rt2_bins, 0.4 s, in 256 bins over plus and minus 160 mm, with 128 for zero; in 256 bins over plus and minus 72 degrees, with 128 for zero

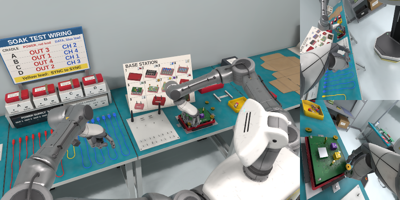R 552 -215 55, 0 0 -100, -87 -49 0, 26, tips 15 30 134, 26 71 136, 6 72 135, -11 44 71. L 512 322 231, 0 14 -99, -6 99 14, 0, tips 27 -85 102, 31 -119 131, 6 -44 70, -11 -41 63. Base. Camera -113 455 998, 65 -40 -65, -54 -84 -1

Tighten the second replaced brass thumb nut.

0 128 127 127 128 128 128 219 129 131 128 128 122 128 128 123 128 128 128 128 128 128 128 128 128 128 255 128 128 128 128 128 128 128 128 128 128 128 128 128 128 128
